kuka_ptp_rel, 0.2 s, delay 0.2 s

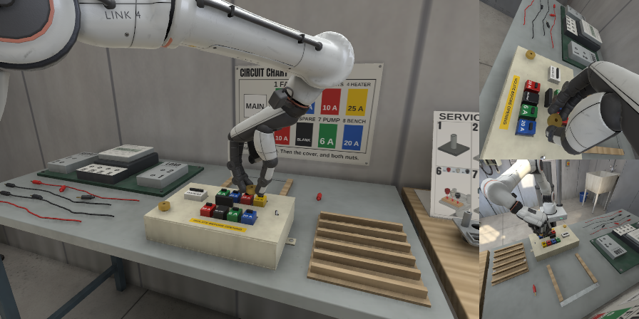R joints 28 30 71 0 111 -145, 616 -157 951, 0 0 -100, 21 98 0, 18, tips 21 45 176, 34 84 179, 9 84 177, -14 60 80, -31 59 72. Torso joints 372. Base. Camera 108 -402 1189, 84 46 -30, 47 -88 -1

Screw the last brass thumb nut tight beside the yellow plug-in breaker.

PTP_REL {A1 0.80, A2 2.16, A3 -2.12, A4 -0.72, A5 0.68, A6 -1.05}
GRIP(3.1)
